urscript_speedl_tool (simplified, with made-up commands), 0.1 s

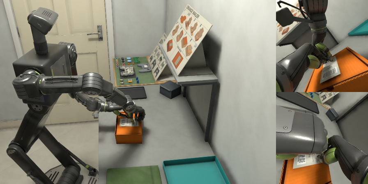R -31 1004 1331, 1 100 0, 50 -1 87, 20, tips 15 29 124, 21 64 126, 4 65 125, -12 65 122, -27 67 109. L -71 978 1334, 66 75 0, -75 66 0, 0, tips 14 -44 124, 21 -52 126, 4 -50 125, -13 -51 122, -28 -53 110. Base. Camera 1850, -1 52 86, 100 1 0

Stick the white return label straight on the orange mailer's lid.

right: speedl(in_tool([0.000, 0.000, 0.000, 0.00, 0.00, 0.00]), a=5)
right: rq_move(191)
right: set_thumb([0.000, 0.000, 0.000])
right: set_index([0.000, 0.000, 0.000])
right: set_middle([0.000, 0.000, 0.000])
right: set_ring([0.000, 0.000, 0.000])
right: set_little([0.000, 0.000, 0.000])
left: speedl(in_tool([0.000, 0.000, 0.000, 0.00, 0.00, 0.00]), a=5)
left: rq_move(255)
left: set_thumb([0.000, 0.000, 0.000])
left: set_index([0.000, 0.000, 0.000])
left: set_middle([0.000, 0.000, 0.000])
left: set_ring([0.000, 0.000, 0.000])
left: set_little([0.000, 0.000, 0.000])
set_base([0.000, 0.000, 0.00])
